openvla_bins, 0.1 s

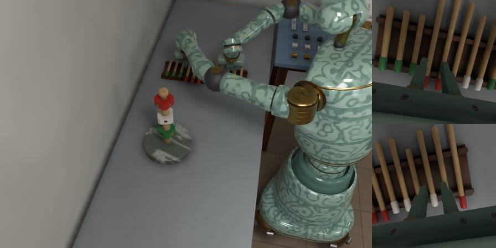R 205 -251 1705, 7 35 93, 98 13 -12, 24. L 16 -277 1729, 7 35 93, 98 14 -12, 25. Base. Camera 1232, -1 -63 -77

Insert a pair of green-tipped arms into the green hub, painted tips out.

128 128 128 128 128 128 57 128 128 128 128 128 128 58 133 131 128
